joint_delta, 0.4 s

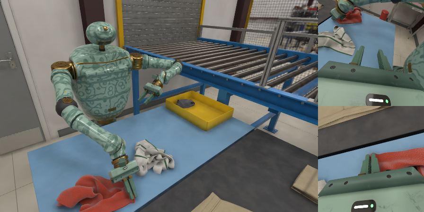R joints 86 18 -99 44 -140 42 43, 785 -214 18, 71 -4 -70, -4 -100 2, 4. L joints 84 66 -81 132 -83 37 -38, 413 84 196, 14 -87 -48, -99 -17 1, 40. Torso joints 262. Base. Camera 1200 -436 655, -69 56 -46, 62 78 3

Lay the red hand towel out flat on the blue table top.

R537545494573538541438496 L501500500501499500501500 B500500500
